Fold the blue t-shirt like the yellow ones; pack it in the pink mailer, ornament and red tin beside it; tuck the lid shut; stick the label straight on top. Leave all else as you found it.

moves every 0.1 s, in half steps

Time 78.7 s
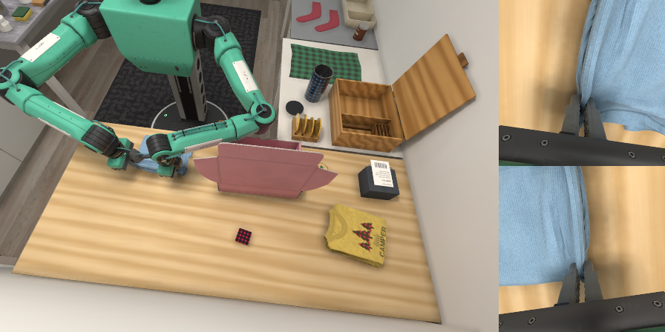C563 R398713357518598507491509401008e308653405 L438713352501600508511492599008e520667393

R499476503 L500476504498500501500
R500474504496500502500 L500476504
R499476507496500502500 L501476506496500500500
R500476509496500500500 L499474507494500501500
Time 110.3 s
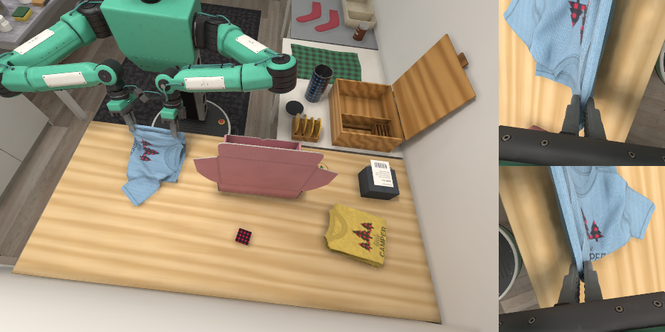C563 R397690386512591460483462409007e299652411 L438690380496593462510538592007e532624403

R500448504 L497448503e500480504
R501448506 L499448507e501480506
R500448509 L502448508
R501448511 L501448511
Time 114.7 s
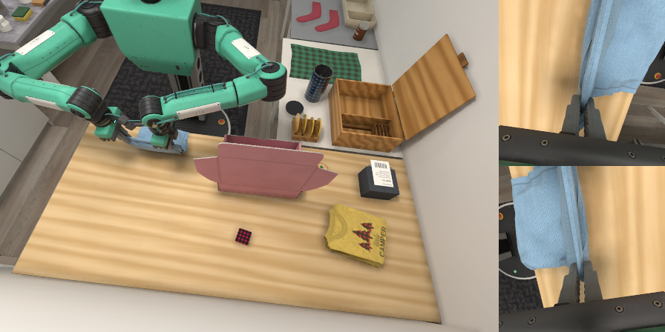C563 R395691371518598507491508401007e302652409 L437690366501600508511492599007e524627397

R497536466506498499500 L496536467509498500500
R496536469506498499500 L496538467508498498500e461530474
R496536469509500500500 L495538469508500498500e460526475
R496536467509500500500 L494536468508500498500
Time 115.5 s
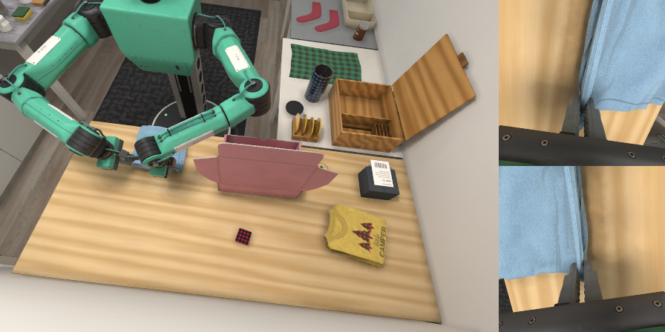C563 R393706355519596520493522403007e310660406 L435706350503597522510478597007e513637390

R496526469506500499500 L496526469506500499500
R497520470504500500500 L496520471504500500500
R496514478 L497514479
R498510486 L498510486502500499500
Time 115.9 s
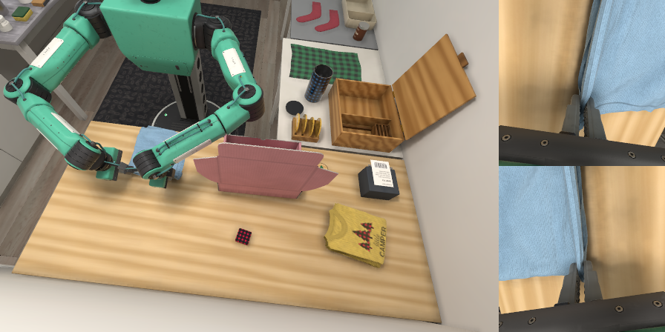C563 R393710349520595523494525403007e314662404 L434710344503597525510475596007e508640388

R499506494500500500500 L499506494
hold
R500500504 L501500502498500501500
hold
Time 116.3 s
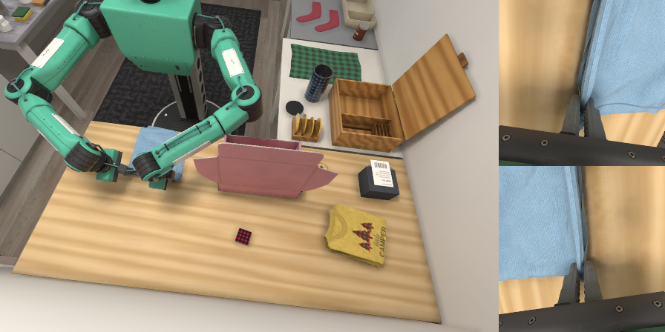C563 R393711349520595524494525403007e315662404 L434711343503597526511474596007e506641387

R499500503500500500506 L501500502500500500506
R498500496498500501500 L499500498497500499500
R498500492496500500518 L499500494496500500516e472504491
R499498487494500501500 L499498487494500501500
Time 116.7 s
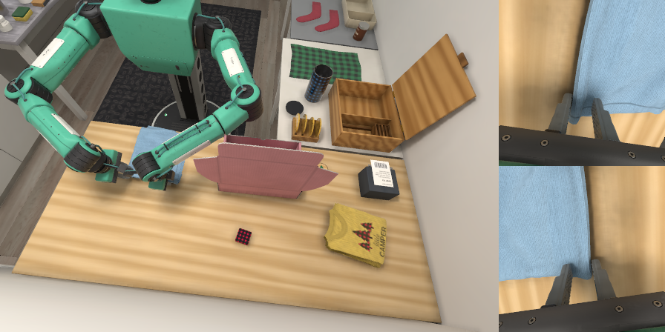C563 R392711347520596522494523403028e315662403 L434711342503597524511476597029e506640387

R497496484492502502505 L496494482492500502504
R499492483489502501500 L496492482490500502500
R500490485491502500500 L498490486491500500500
R498492492 L499492494
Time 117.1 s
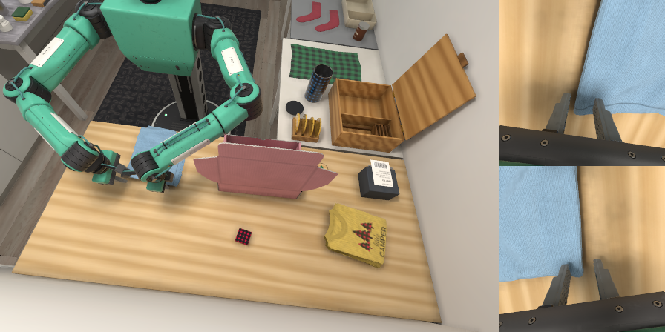C563 R392709343519597516492517402033e315660403 L433708338502598518511482598033e506639387

R500498500498500501500 L500498500498500501500
hold
hold
R499500503 L499500503
hold
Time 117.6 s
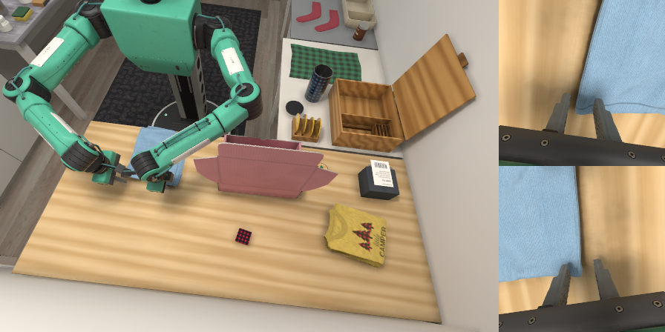C563 R392709343519597515492517402033e315660403 L433709338502598517511482598033e506639388

R497500503
R495500504
hold
hold
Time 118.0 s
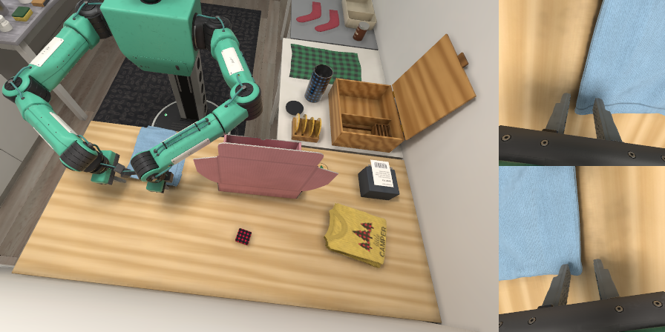C563 R391709343519597515492517402033e315660403 L433708338502598517511482598033e506639388

R499502503
hold
R499498503 L500498504
R499486503496502502500 L500488504496500500500
R499474503495504503500 L501474506494500501500
R500460500492506506500 L502460508491500500500
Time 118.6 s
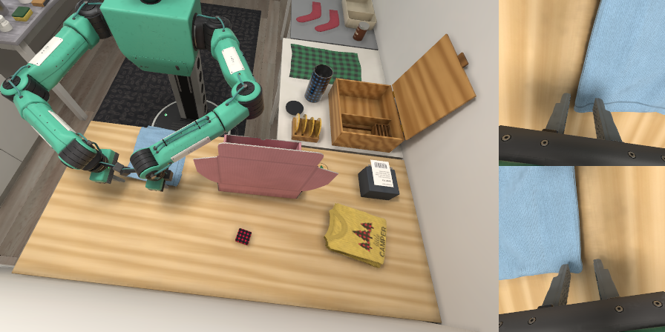C563 R391706343518597513491515402033e314658403 L433706338501599515511485598033e507637388

R500454500493510508500 L501454513489498501500
R503460501493518510500 L503460525489494501500
R503472501495526509500 L504472533489490501500e509488505
R504484500499530507500 L505480535491486500500e506490504
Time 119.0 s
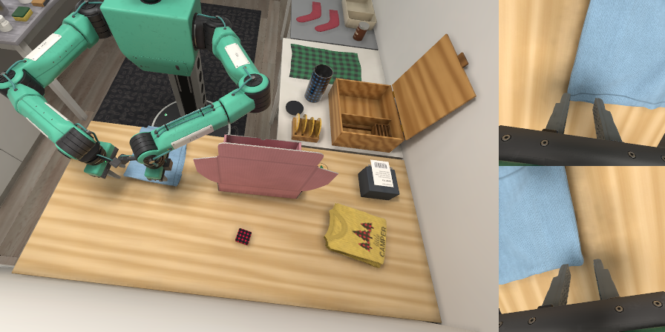C563 R391698342513599507477509403033e315652403 L434697342501600507507493600033e512632391

R504488498501532506500 L507486534493482499500e506494504
R503492501500532504500 L507490534496480500500
R503494501502532504500 L507492534497478499500
R504494500502532504500 L505494535497478499500
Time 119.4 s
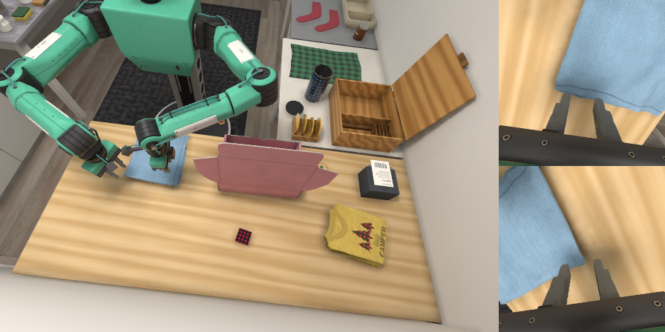C563 R392695341510599505454509412033e316650402 L436695349500600503492497600033e518628394

R507496501502530504500 L505496535497478499500
R507496501500530504500 L508496536497476499500
R507498501500532504503 L506496537498476501503
R508498503500532504500 L505498540498474501500
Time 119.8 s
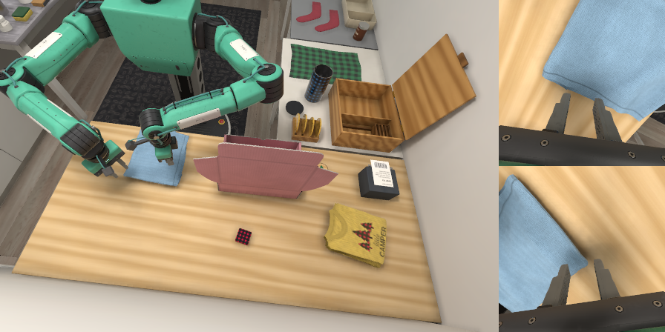C563 R394694341508600503434507425036e318649402 L437694357500600500475500597034e522627396

R510500502500532504500 L506500541498472501500e505502502
R516502501500532504500 L506502541499472503500e506498504
R521502502500530504500 L506502541499470503500e505504502
R525502502500530504500 L506502541499468503500e505506502
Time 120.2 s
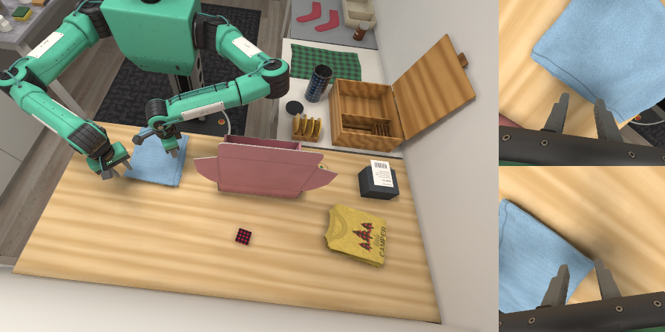C563 R397695341505600502418505443036e321648400 L438694365499600499454500589036e526625399

R529502500500530504500 L506502541501468502500
R531502501500528504500 L507502539501468502500
R533502500499526503500 L506504537501468502500
R534502502499526503500 L506504537501468502500
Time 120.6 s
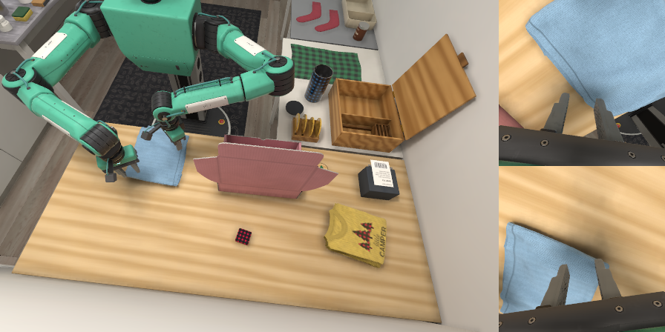C563 R404695340502600501408502462036e328647398 L440695373497600498434499575036e530624402

R536504501500524504500 L503504536501470502500
R538504500498524505500 L503504536499470503500
R540504501498524505500 L504506533500468504500
R541504503500524504500 L504506533502468504500
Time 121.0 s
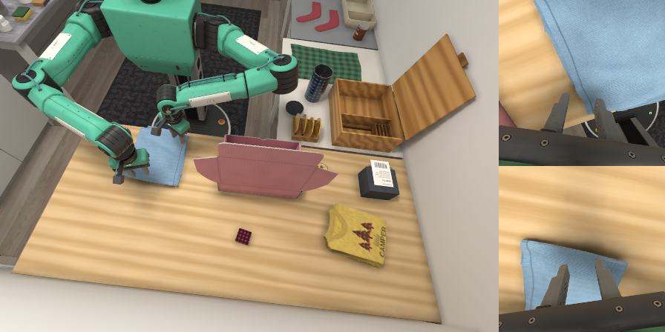C563 R412696339498600500402498480036e338646397 L441695380495600497418498557036e534625404

R543506502499522503500 L504508533502468504500e500504500
R545508501499520503500 L504510531501468502500
R547512502498520505500 L503512530502468504500
R552518502498520505500 L502516528502468504500
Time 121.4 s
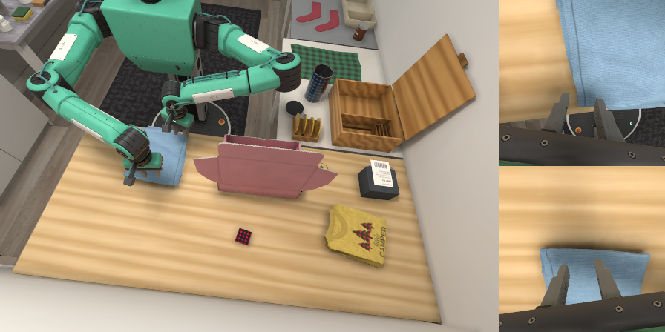C563 R422697339495600500400495496036e349646396 L442698386493600497407495536036e536624406

R554522503500520504500 L503520525502470504500
R550522503499516503500 L501522522500474504500
R543518502499512503500 L499520518500478504500
R532512503499508503500 L500514513501484502500
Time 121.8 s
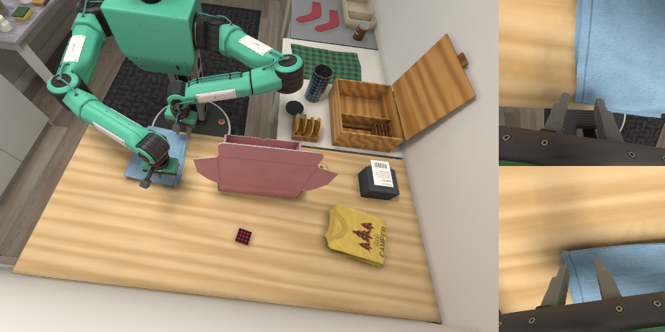C563 R434702339492600501401492508036e362647396 L443702390491599496402492516036e538627407

R520510504498506501500 L499510512501488502500
R507506506
R500502504
R499500503500500500500
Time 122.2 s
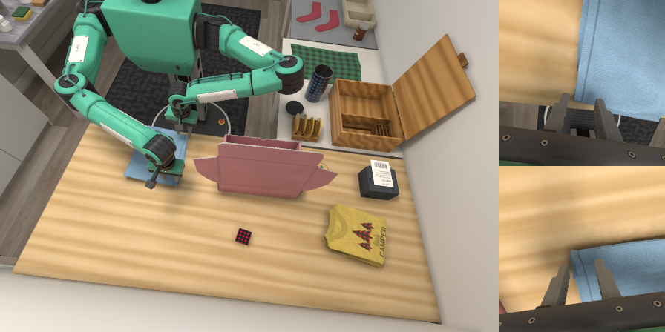C563 R437703339492600501401492511036e366648397 L443703391490599495401491511036e539628407

hold
R498500505
hold
hold
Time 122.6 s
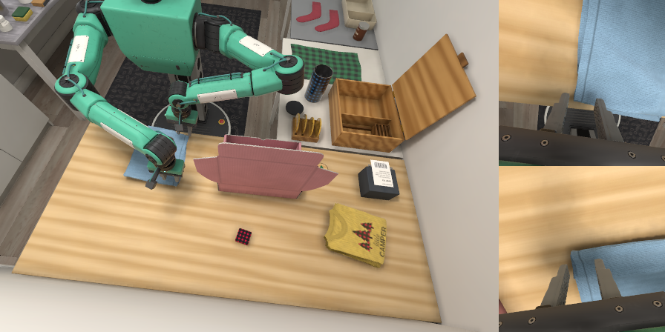C563 R437703339491600501401491511036e366648397 L443703391490599496401491511036e539628407

L495500503
L493500503
hold
hold
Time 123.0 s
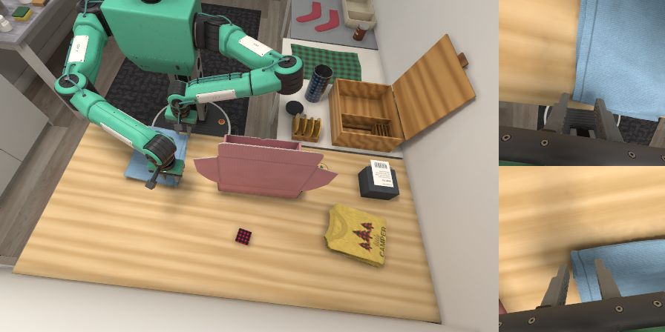C563 R437703339491600501401491511036e366648397 L443703391490599496401491511036e538627407

hold
R500506504 L499506503
R500512504 L497512503
R500518504 L498520505
R500522504 L499524507e490512489
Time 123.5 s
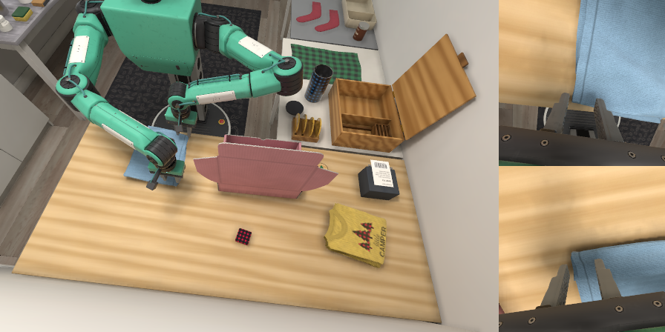C563 R437705339491600501401491511036e366649397 L443705392490599496401491511036e538629406

R501530506 L499528507
R501532506 L497532508
R503530505 L497532508
R502526504 L497526508
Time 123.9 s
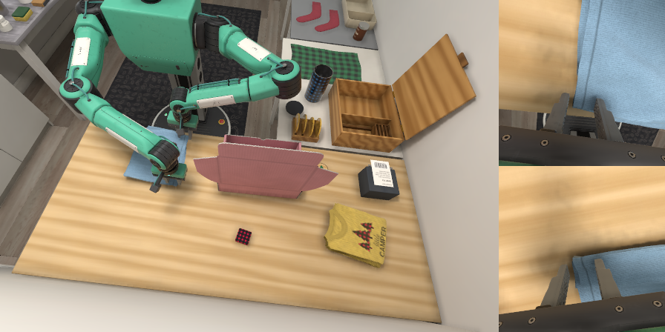C563 R438711339491600501401491511036e367652397 L443712393490599496401491511036e537631405

R500520504 L498518505
R498512505 L498514505
R498506505 L498508505
hold
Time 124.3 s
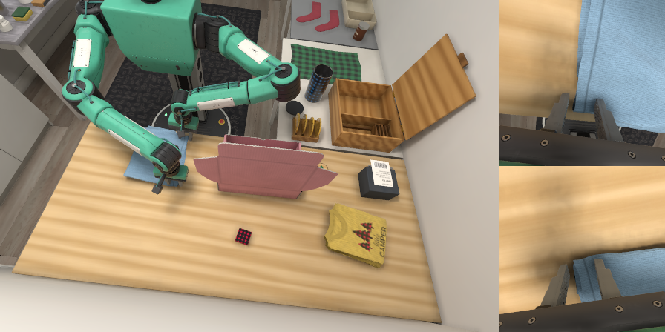C563 R438715339491600501401491511036e368654397 L443715393490599495401491511036e537633404

hold
hold
R497502503 L499502503
R497504503 L498504501
R498506505 L496506502
